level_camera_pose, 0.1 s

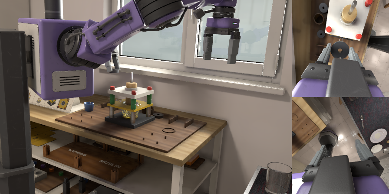R 236 96 936, 0 100 0, 54 0 -84, 94. L -161 244 1560, 28 94 -19, -54 -1 -84, 58. Base. Camera 515, 1 24 97, 100 -4 0
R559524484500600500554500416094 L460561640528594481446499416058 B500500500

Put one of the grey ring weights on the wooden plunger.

L469549632528594481445499416047
